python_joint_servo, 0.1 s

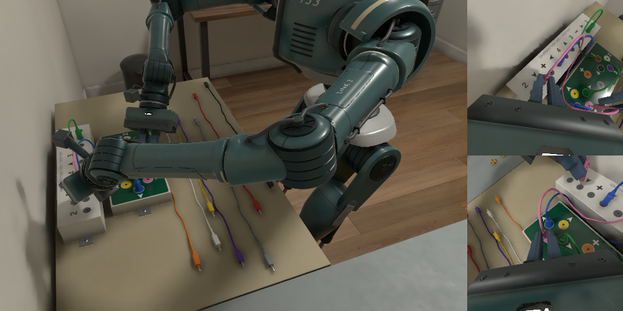R joints 79 27 -99 100 -119 35 25, 497 53 75, 34 62 -70, 87 -50 -1, 10. L joints 83 35 -98 71 -64 38 -40, 633 109 95, 35 -61 -71, -87 -50 0, 10. Torso joints 369. Base. Camera 540 736 634, -27 -72 -64, -94 35 -1
right.servo_j([1.378, 0.475, -1.725, 1.743, -2.081, 0.610, 0.432])
right.gripper.move(0.010)
left.servo_j([1.452, 0.619, -1.707, 1.240, -1.118, 0.666, -0.694])
left.gripper.move(0.010)
torso.move(0.369)
base.move(0.000, 0.000, 0.000)

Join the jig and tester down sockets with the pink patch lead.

right.servo_j([1.372, 0.474, -1.726, 1.738, -2.087, 0.607, 0.431])
right.gripper.move(0.000)
left.servo_j([1.446, 0.618, -1.704, 1.235, -1.115, 0.667, -0.702])
left.gripper.move(0.000)
